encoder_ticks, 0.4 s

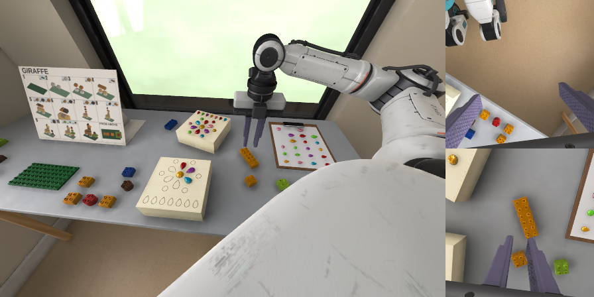R joints 85 76 -73 120 96 -101 -94, 366 -343 120, 0 1 -100, -66 -75 -1, 23. L joints 132 61 -93 110 -58 113 -125, 344 289 299, 0 0 -100, 0 100 0, 128. Torso joints 234. Base. Head -37 46. Camera 134 -49 464, 55 -42 -72, -61 -80 0
3019,2913,1221,3417,3140,897,978,23,3546,2743,989,3300,1389,3337,628,128,234,0,0,2048,1624,2570

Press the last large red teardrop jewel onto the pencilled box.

2969,3078,1221,3312,3110,940,1097,23,3543,2745,987,3305,1387,3334,629,128,236,0,0,2048,1625,2570
